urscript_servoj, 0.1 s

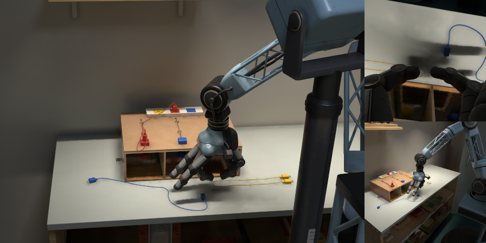R joints 24 26 55 121 148 -48 140, 555 191 52, 2 -4 -100, -2 100 -4, 18, tips 0 -22 158, 30 124 157, 0 19 160, -30 124 158. Torso joints 381. Base. Camera -853 616 985, 87 -19 -45, -21 -98 2
servoj([0.4110, 0.4488, 0.9653, 2.1068, 2.5834, -0.8460, 2.4495])
rq_move(225)
set_thumb([0.000, -0.022, 0.158])
set_index([0.030, 0.124, 0.157])
set_middle([0.000, 0.019, 0.160])
set_ring([-0.030, 0.124, 0.158])
set_torso([0.381])
set_base([0.000, 0.000, 0.0000])

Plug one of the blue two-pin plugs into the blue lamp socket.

servoj([0.3862, 0.3467, 0.9061, 2.1747, 2.4462, -0.8231, 2.5308])
set_index([0.030, 0.125, 0.157])
set_ring([-0.030, 0.125, 0.157])
set_base([0.000, 0.000, -0.0001])
